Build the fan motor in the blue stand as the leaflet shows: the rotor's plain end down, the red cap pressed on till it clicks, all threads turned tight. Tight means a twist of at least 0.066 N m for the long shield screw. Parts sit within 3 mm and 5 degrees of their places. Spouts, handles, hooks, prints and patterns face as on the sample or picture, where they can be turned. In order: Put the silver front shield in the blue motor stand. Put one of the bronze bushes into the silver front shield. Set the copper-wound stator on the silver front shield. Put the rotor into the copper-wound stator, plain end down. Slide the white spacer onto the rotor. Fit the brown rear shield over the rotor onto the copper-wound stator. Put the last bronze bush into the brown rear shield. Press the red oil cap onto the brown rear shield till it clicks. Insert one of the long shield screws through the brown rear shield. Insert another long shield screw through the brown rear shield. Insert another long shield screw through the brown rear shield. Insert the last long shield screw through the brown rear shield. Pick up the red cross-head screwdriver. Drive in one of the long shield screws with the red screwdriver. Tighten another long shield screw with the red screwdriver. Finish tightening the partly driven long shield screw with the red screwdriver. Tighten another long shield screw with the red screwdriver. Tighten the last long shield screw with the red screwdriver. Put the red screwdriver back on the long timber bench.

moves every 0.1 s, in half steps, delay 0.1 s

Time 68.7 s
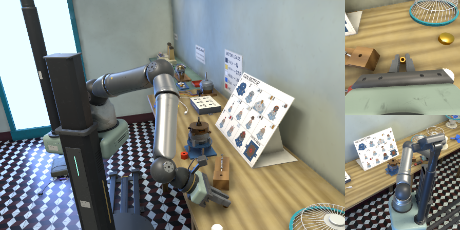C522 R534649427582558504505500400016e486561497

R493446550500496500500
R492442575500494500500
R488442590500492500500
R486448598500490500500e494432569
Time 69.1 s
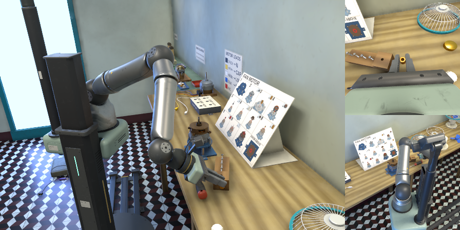C522 R532637441582557507509500400016e486547508

R488450600500490500500e491436570
R488450600500490500500e483434570
R488452600502490501500e475434570
R486452600502490501500
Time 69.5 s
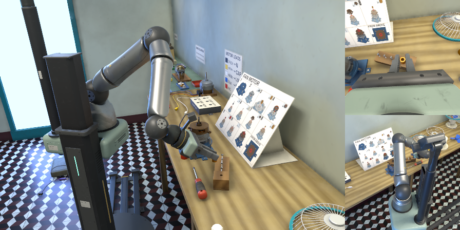C522 R529626463581557513516500401016e482533524

R486450600500490500500
R486450600500492500500
R488450600500492500500
R488450598500490500500e433438565
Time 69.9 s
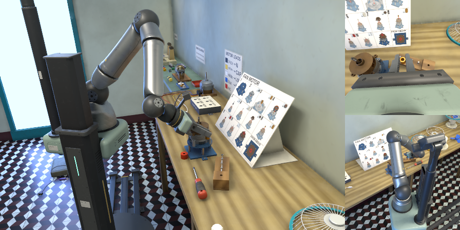C522 R526615485580557517522499402016e470518539

R488452598501490502500e424442558
R488458598501492502500e415444547
R486476590500492500500e427458534
R487496577500492500500
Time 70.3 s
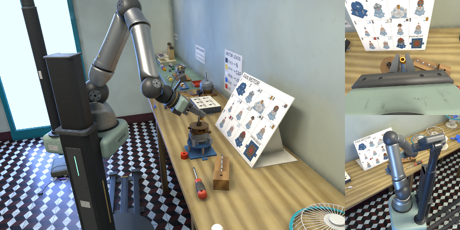C522 R523606506578558523528500404016e453506549

R493506556500494500500
R496510538
R501510519500498500500
R502508507
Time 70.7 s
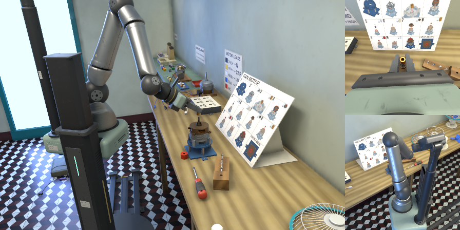C522 R522608515578558525531500405016e450505552

hold
R500502500
hold
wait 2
R501508498
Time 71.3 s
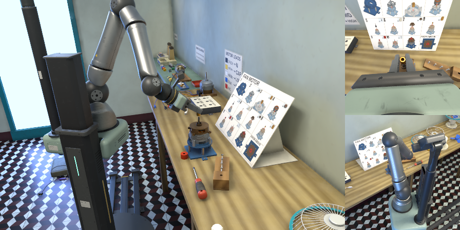C522 R522609515578558525531500405016e451505552

R501516498
R500520500
R498522499
R500524500
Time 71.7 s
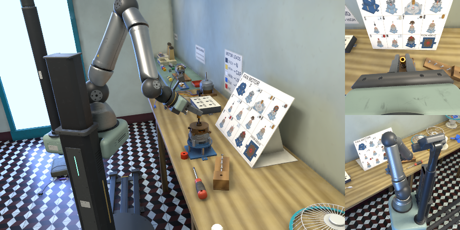C522 R522612515578558525531500405016e456508552

R500522500
R500518500
R500516500
R501516498
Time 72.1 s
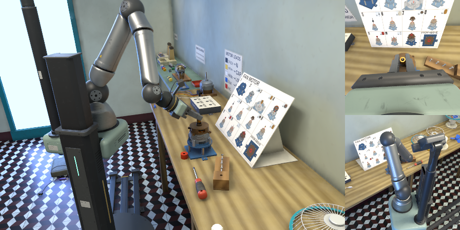C522 R522617515578558525531500405016e461511552

R501514498
R500516500
R500518500500500500500
R500520500
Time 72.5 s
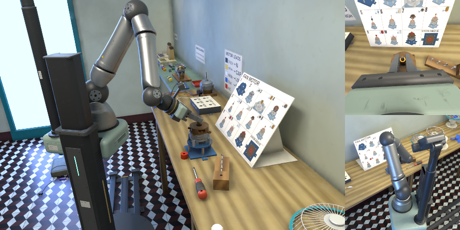C522 R522619515578557525531500405016e465513552

R500520500
hold
hold
R502524501
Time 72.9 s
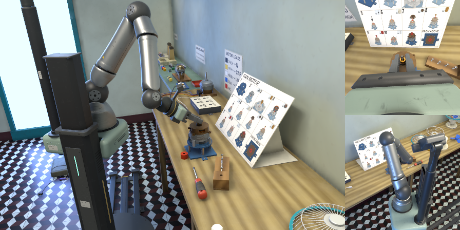C522 R522620515579555526531500405016e466514551

R502528501
hold
hold
R500520500
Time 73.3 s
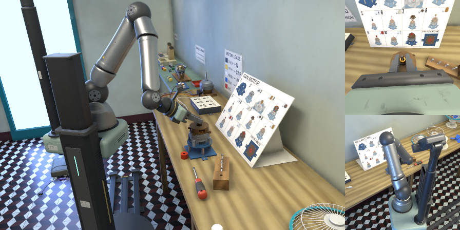C522 R522620515580554526531500405016e466514551

R500514500
R500508500
R500502500
hold
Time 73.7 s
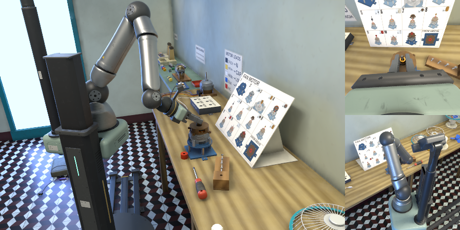C522 R522620515579556526531500405016e465513551

hold
R500502500499500502510
hold
hold
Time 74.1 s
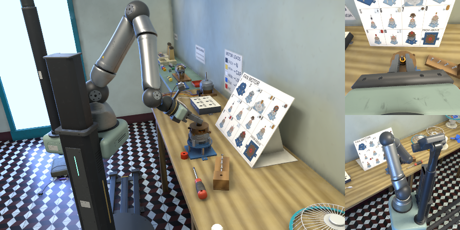C522 R522620515578557525531500405026e464513552

hold
hold
hold
R491480495
R479462492500500500507
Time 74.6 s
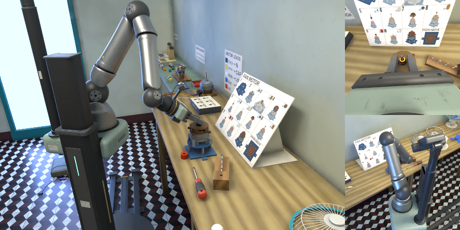C522 R521619515578558525531500405026e462512551

R463458482500492500500
R453472473500484500505
R453518467500482500500
R458570470500482500505
